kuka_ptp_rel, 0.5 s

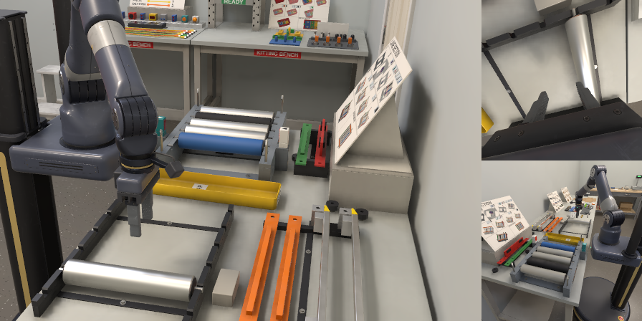R joints 54 48 73 0 60 -54, 370 -424 123, 0 0 -100, 0 -100 0, 57. Torso joints 570. Base. Camera 704 -1260 666, -15 90 -42, 98 17 3

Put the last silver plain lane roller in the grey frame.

PTP_REL {A1 3.87, A2 9.62, A3 -11.63, A4 0.03, A5 2.00, A6 -3.89}
